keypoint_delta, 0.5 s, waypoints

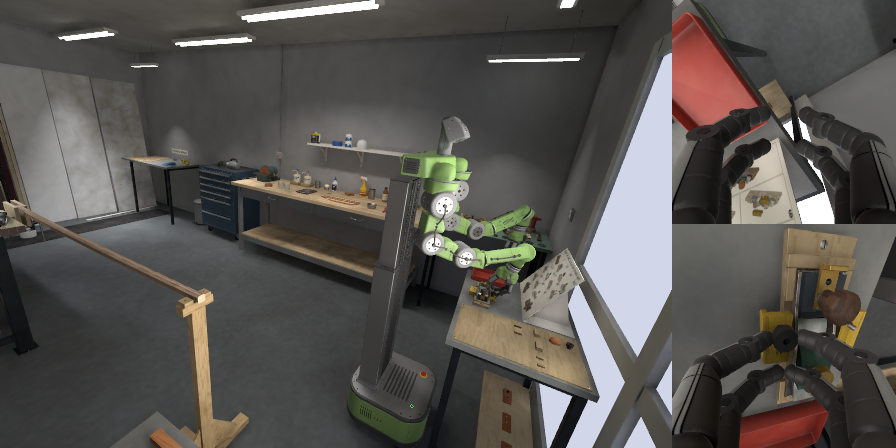R 849 716 1292, -18 95 26, -88 -27 39, 19, tips 18 -17 146, 18 19 147, -18 7 143, -18 -8 143. L 1081 632 1580, -1 100 0, 89 1 46, 26, tips 18 21 146, 18 -21 147, -18 -21 147, -18 21 147. Base. Camera 766, 3 32 95, 100 -8 0

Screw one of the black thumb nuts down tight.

R499500500485502466552516481t500507497i500487496m500499500r500500499 L500500500496500498504500502t500500500i500500500m500500500r500500500 B500500500
